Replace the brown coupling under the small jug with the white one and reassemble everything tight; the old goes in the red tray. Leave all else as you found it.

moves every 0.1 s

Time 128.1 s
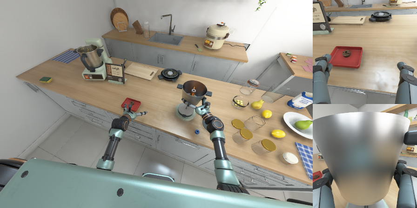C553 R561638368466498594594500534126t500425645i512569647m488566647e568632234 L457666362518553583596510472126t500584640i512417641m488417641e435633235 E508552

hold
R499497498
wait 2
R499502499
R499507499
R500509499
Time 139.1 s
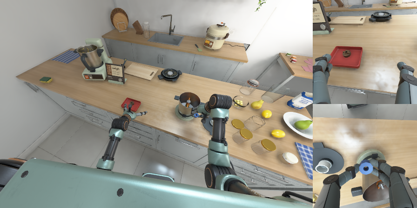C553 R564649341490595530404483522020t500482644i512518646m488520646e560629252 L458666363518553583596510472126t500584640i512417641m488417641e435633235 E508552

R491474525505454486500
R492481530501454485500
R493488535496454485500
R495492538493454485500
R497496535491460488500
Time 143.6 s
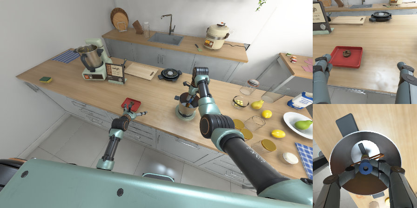C553 R559650372500600500564500577020t500481645i512517645m488519646e556596292 L458666362519553583596510472126t500584640i512417641m488417641e435633234 E508552

R500500499500558500500
R500500499500558500500
R500500499500558500500
R500500499500558501500
R500500499500558501500
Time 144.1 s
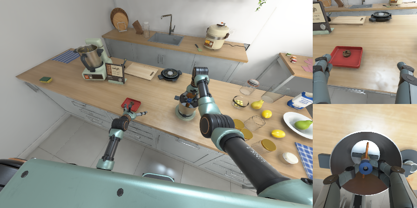C553 R559650372500600501596500472020t500481645i512517645m488519646e556596292 L458666362518553583596510472126t500584640i512417641m488417641e435633235 E508552

R500500499500557500500
R500500499500557500500
R501500499500557500500
R501500499500557501500
R501499499500541500500
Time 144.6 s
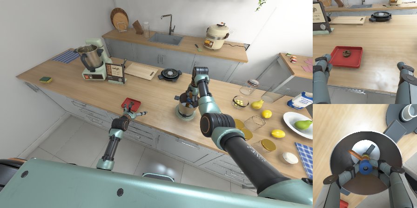C553 R559650373500600500526500403020t500481645i512517645m488519646e556595293 L458666362518553583596510472126t500584640i512417641m488417641e435633235 E508552

R500499499500519500500
Rt500534481
Rt500528486i500478490m500473488
Rt500525488i500480492m500476490
Rt500512496i500491497m500489496
R500500499501501500500t500499500i500500501m500500501
Rt500499500i500502500m500502500
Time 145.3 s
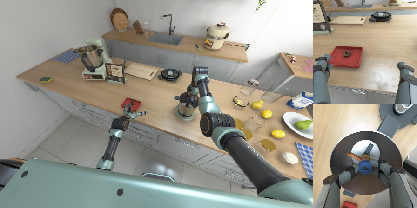C553 R559650373500600500517500402022t500480645i512518646m488520646e556595293 L458666362518553583596510472126t500584640i512417641m488417641e435633235 E508552

Rt500497500i500502500m500502500
R500500498500484500500t500497499i500503499m500503499
R500500498500461500500t500494500i500506500m500506500
R500499498500447500500i500507500m500505500
R500499497500442500500i500505501
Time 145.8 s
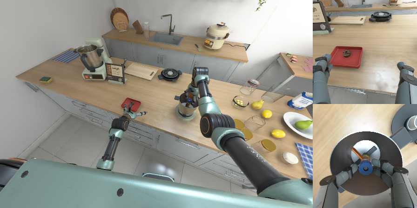C553 R559650372500600500560500420034t500474645i512524646m488526646e556596292 L458666362518553583596510472126t500584640i512417641m488417641e435633234 E508552

R500498497500441500500
R499499497500441500500
R500498498500441500500
R500499498500441500500
R501499498500441500500
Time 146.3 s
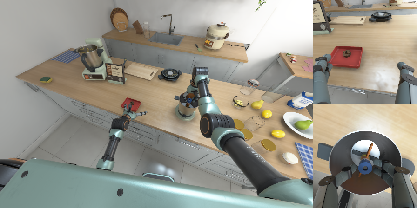C553 R559650372500600500599500516037t500473645i512527647m488527646e556596292 L458666362518553583596510472126t500584640i512417641m488417641e435633235 E508552

R500499498500441500500
R500499498500440501500
R500499498500441501500
R501499498501440500500
R501499498501441500500
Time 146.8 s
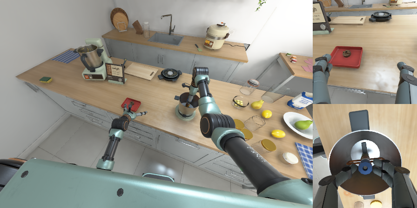C553 R559650372500600500531500595037t500473645i512527647m488527646e556596292 L458666362518553583596510472126t500584640i512417641m488417641e435633235 E508552

R501499498500441500500
R501498499500440500500
R501498499500440500500
R501499499500439500500
R500499499500441500500
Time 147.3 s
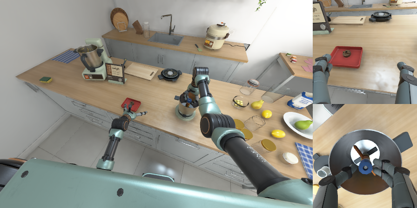C553 R559650372500600499438500578037t500473645i512527647m488527646e556596292 L458666362518553583596510472126t500584640i512417641m488417641e435633235 E508552

R500499499500440500500
R500499499500441500500
R500499499500441500500
R500499499500441500500
R500499499500440500500
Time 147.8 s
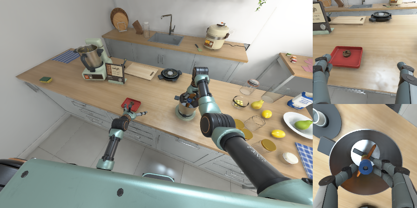C553 R560650372501600500404500471037t500473645i512527647m488527646e556595292 L458666362518553583596510472126t500584640i512417641m488417641e435633235 E508552

R500498498500455500500
R500498498500479500500
hold
hold
Ri500499500
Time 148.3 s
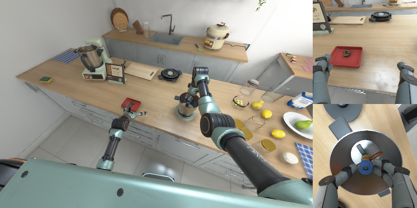C553 R560650372501600500424500435037t500473645i512527647m488527646e556595292 L458666362518553583596510472126t500584640i512417641m488417641e435633235 E508552

R500499499501499500500t500505500i500495500m500496500
hold
R500499498500499500500i500495500m500496500
Rt500505500i500495500m500496500
R500499498t500504500i500495500m500496500
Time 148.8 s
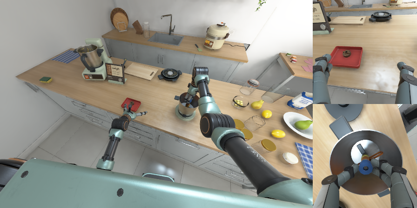C553 R559650372501600500425501434026t500479645i512521647m488522646e556596292 L458666362518553583596510472126t500584640i512417641m488417641e435633235 E508552

Rt500504500i500495500m500496500
Rt500501500i500499500m500501500
R500499498500504500500t500514495i500489496m500490497
R500499498500523500500t500527486i500479491m500479492
R500499498500544500500t500536478i500471486m500471487
R500499498500555500500m500473488
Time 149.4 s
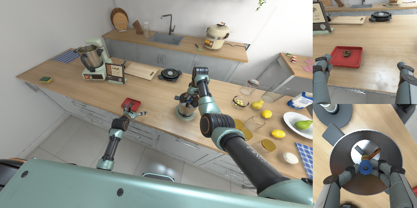C553 R559650372501600500408501462020t500482644i512518646m488519646e556596292 L457666362518553583596510472126t500584640i512417641m488417641e435633234 E508552

R500498498500559500500i500471487m500473488
R499498498501559500500t500534480
R499498498501559500500
R499498499500559500500
R499498499500559500500
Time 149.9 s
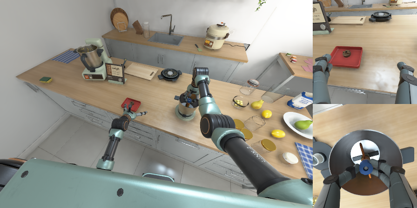C553 R559650372500600499423500563019t500482644i512518646m488519646e556596292 L457666362518553583596510472126t500584640i512417641m488417641e435633235 E508552

R499498499500557499500
R500498500500556499500
R500498500500556500500
R500498500500557500500
R501498500500557500500
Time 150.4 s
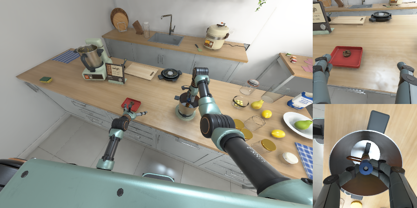C553 R559650372499600499517501599019t500482644i512518646m488519646e556596292 L458666362518553583596510472126t500584640i512417641m488417641e435633235 E508552

R501498500500556500500
R501498500500557500500
R501498500500557500500
R501498499500557500500
R502498499500557500500
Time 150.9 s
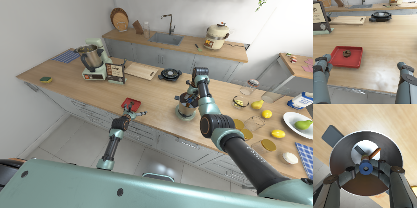C553 R559650372499600500593501536019t500482644i512518646m488519646e556596292 L458666362519553583596510472126t500584640i512417641m488417641e435633235 E508552

R502498499500557500500
R502498499500556500500
R502498498500556500500
R502498498500558500500
R502498498500557500500
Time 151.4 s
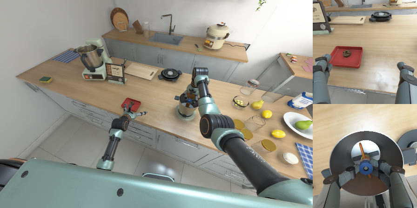C553 R559650372500600501577500437019t500482644i512518646m488519646e556596291 L458666362519553583596510472126t500584640i512417641m488417641e435633234 E508552

R502498498500556500500
R501498497500553500500
R501498497500534501500
R501498497500512501500
R501498497500502500500
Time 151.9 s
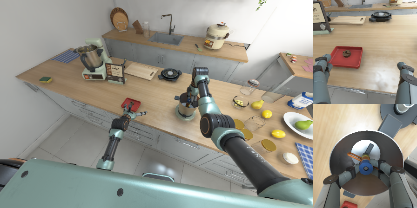C553 R559650372500600500518500402019t500482644i512518646m488519646e556596292 L458666362518553583596510472126t500584640i512417641m488417641e435633234 E508552

hold
Rt500527487i500478491m500479492
R500498497500501500500t500510497i500492498m500493498
Rt500499500i500501500m500501500
Rt500498500i500502500m500502500
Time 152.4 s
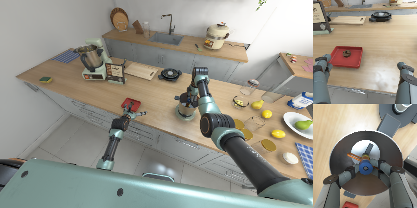C553 R559650372500600500516500401022t500480645i512519647m488520646e556596292 L458666362518553583596510472126t500584640i512417641m488417641e435633234 E508552

R500499498501496500500t500498500i500503500m500503500
R500499498500476500500t500497499i500504500m500504500
R500499498500454500500t500494500i500507500m500507500
R500499498500443500500t500493500m500505500
R500500498500440500500t500495500i500504500
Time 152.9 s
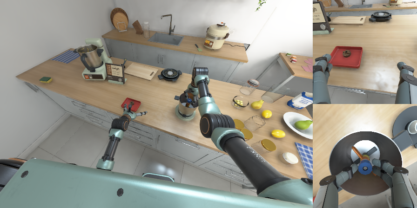C553 R559650372500600500566500425035t500474645i512525647m488526646e556596292 L458666362518553583596510472126t500584640i512417641m488417641e435633235 E508552

R500499498500441500500t500498500
R500498498500440501500
R500499497500441501500
R500499498500440500500
R500499498500440500500
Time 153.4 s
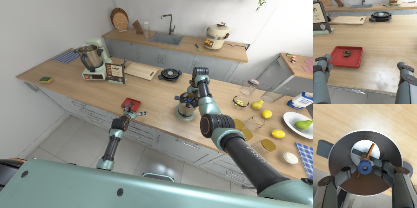C553 R559651372500600500597501523038t500472645i512527647m488527646e556596292 L458666362518553583596510472126t500584640i512417641m488417641e435633235 E508552

R500498498500440500500
R500499498500440500500t500500501
R500499498501441500500
R501499498501440501500
R501499498500441500500
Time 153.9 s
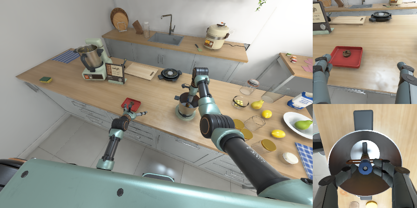C553 R559651372499600500523500597038t500472646i512527647m488527646e556596292 L458666362518553583596510472126t500584640i512417641m488417641e435633235 E508552

R501498499500441500500
R500499499500441500500
R501499498500440500500
R501499498500439500500
R501499499500440500500
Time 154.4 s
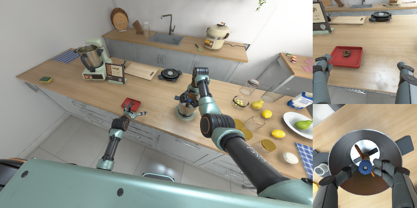C553 R559650372500600499424500565038t500472646i512527647m488527646e556596292 L458666362518553583596510472126t500584640i512417641m488417641e435633235 E508552

R500499499500440500500
R500498499500441500500
R500498499500441500500
R500499499501441500500
R500499499501445500500
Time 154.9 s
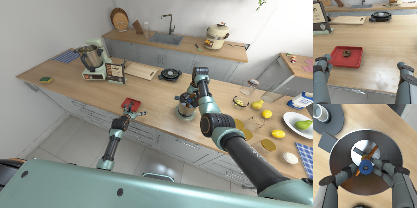C553 R560650372501600500407501462038t500472646i512527647m488527646e556596292 L458666362518553583596510472126t500584640i512417641m488417641e435633235 E508552

R500499498500465500500
hold
R500499498500498500500
hold
R500499499500500500500t500505500i500496500m500497501
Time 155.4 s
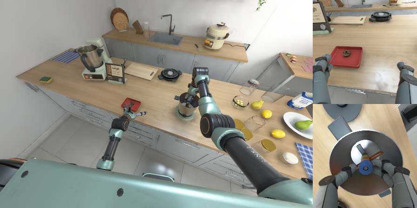C553 R560650372501600500423501436038t500472646i512527647m488527646e556596292 L458666362518553583596510472126t500584640i512417641m488417641e435633235 E508552

R500499499500499500500t500506500i500495500m500496501
R500499498500498500500t500506500i500495500m500496500
Rt500506500i500495500m500494500
Rt500506500i500495500m500494500
Rt500501500i500495500
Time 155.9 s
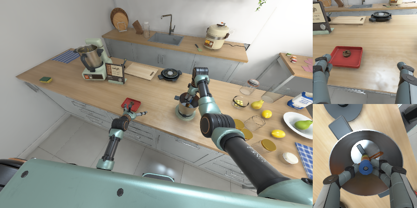C553 R560650372501600500425500434025t500479646i512521647m488521647e556596292 L458666362518553583596510472126t500584640i512417641m488417641e435633235 E508552

Ri500500499m500498500
Rt500516494i500489496m500489496
R500499499500504500500t500530485i500479491m500479491
R500499498500524500500t500539477i500471487m500471486
R500498498500546500500i500471487
R500498498500557500500
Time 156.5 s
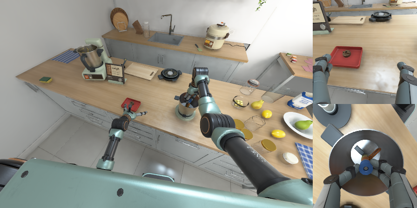C553 R559651372500600499407500464020t500482645i512520646m488519646e556595292 L457666362518553583596510472126t500584640i512417641m488417641e435633234 E508552

R499498498500558500500
R499498498501559500500t500535479
R499498498501559499500
R499498499500558499500
R499498499500559500500
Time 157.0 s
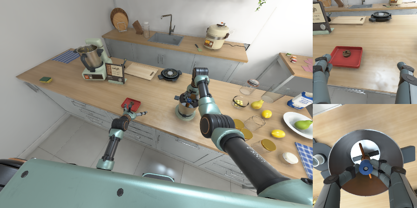C553 R559651372500600499424501565020t500482645i512520646m488519646e556596292 L457666362518553583596510472126t500584640i512417641m488417641e435633235 E508552

R499498499500561500500
R500498499500559500500
R500498500500560500500
R500498500500560500500
R500498500500559500500
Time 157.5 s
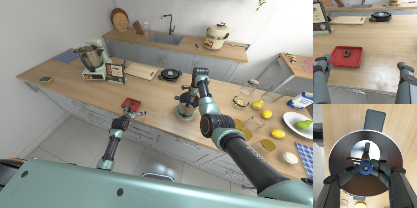C553 R559651372499600500524501597020t500481645i512519646m488518646e556596292 L458666362518553583596510472126t500584640i512417641m488417641e435633235 E508552

R501498500500559500500
R501498500500559499500
R501498500500559499500
R501498499500559500500
R502498499500560500500
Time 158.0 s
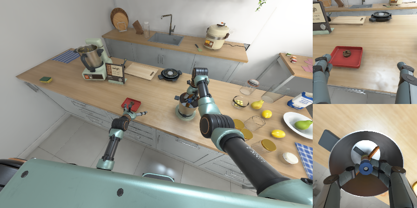C553 R559651372500600500597500524020t500482645i512519646m488519646e556596292 L458666362519553583596510472126t500584640i512417641m488417641e435633235 E508552

R502498499500560500500
R502498499500559500500
R502498498500560500500
R502498498500561500500
R502498498500561500500
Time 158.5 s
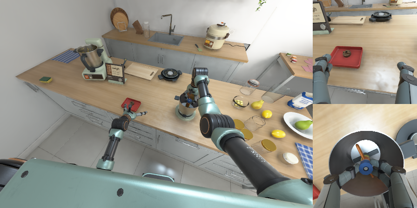C553 R559651372500600500566500425020t500482645i512519646m488518646e556596292 L458666362519553583596510472126t500584640i512417641m488417641e435633234 E508552

R502498498500556500500
R501498497500535500500
R501498497500512500500
hold
hold
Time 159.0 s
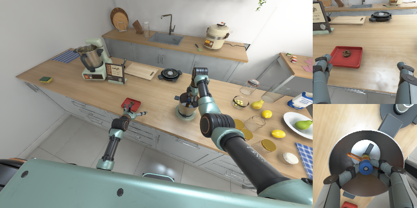C553 R559651372500600500518500402020t500482645i512519646m488518646e556595292 L458666362518553583596510472126t500584640i512417641m488417641e435633234 E508552

R501498497501501500500t500528486i500478491m500479491
R501498497501502500500t500510497i500492498m500492498
Rt500499500i500501500m500501500
R500498497500496500500t500498500i500502500m500502500
R500498498500475500500t500498499i500503500m500503500
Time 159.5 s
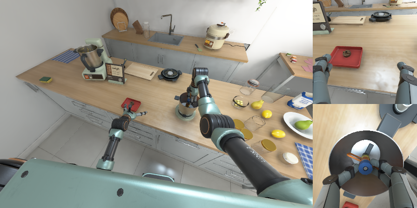C553 R559651372500600501518501402025t500478646i512521646m488520646e556596292 L458666362519553583596510472126t500584640i512417641m488417641e435633234 E508552

R500499499500453500500t500498499i500504500m500504500
R500499498500443500500t500494499i500505500m500507500
R500499498500441500500t500494500m500507500
R500499498500440500500m500504500
R500499498500439500500m500501500
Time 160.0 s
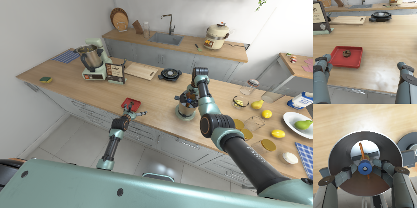C553 R559651372500600500591500459037t500472645i512526646m488527646e556596292 L458666362518553583596510472126t500584640i512417641m488417641e435633235 E508552

R500499498500440500500
R500499498500440500500
R500499498500442500500
R500499497500443500500
R501499497500442500500
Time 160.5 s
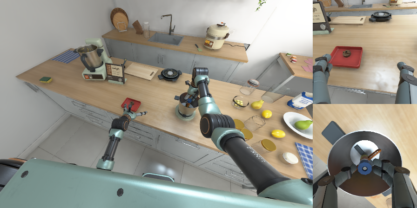C553 R559651372500600500578500562038t500472645i512526646m488527646e556596292 L458666362518553583596510472126t500584640i512417641m488417641e435633235 E508552

R501499498500442500500
R501498499500440500500
R500498499500440500500
R501499498500441500500
R501499498500441500500
